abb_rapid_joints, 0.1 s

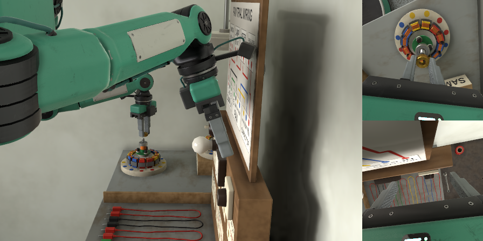R joints 70 54 -73 118 -118 86 -118, 573 -246 410, 35 0 -94, 0 -100 0, 110. L joints -15 22 28 108 27 -102 131, 343 531 151, 1 1 -100, 52 86 1, 26. Torso joints 896. Base. Camera 502 -928 653, -1 96 -30, 100 1 1
T_ROB_R: MoveAbsJ [69.6,54.1,-73.3,118.2,-118.4,85.7,-118.4], vmax, fine, tool0;
T_ROB_R: g_MoveTo 110.0;
T_ROB_L: MoveAbsJ [-14.7,22.4,27.6,107.5,26.9,-102.0,131.2], vmax, fine, tool0;
T_ROB_L: g_MoveTo 25.9;
Set_torso [895.9];
Set_base [0.0,0.0,0.0];

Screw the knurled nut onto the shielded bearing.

T_ROB_L: MoveAbsJ [-15.1,22.0,28.2,107.1,26.8,-101.8,131.6], vmax, fine, tool0;
T_ROB_L: g_MoveTo 15.0;
